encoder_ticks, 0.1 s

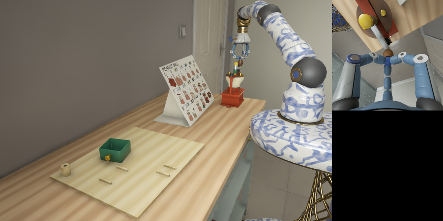R joints 46 49 -21 47 16 90 1, 403 -469 242, -3 6 -100, 48 -87 -7, 12, tips 0 -13 130, 12 8 131, -13 7 131. Torso joints 579. Base. Camera 83 1006 475, 46 -82 -35, -88 -48 -2
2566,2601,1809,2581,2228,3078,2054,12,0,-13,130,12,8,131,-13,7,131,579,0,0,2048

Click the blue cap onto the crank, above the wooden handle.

2560,2598,1809,2585,2228,3078,2059,0,0,1,120,-7,-4,115,8,-5,113,580,0,0,2048
